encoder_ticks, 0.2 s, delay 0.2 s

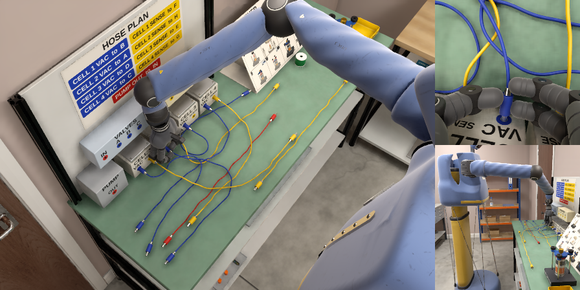R joints 87 12 -115 78 -69 -1 58, 818 -19 29, 1 -11 -99, -17 98 -11, 6, tips 0 -16 158, 15 10 160, -15 14 160. Torso joints 878. Base. Camera 115 464 1319, 39 -40 -83, -72 -70 0
3034,2181,735,2937,1260,2036,2703,6,0,-16,158,15,10,160,-15,14,160,878,0,0,2048

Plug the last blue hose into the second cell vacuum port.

3034,2172,735,2911,1255,2048,2688,0,0,1,148,15,-5,151,-15,-1,152,878,0,0,2048
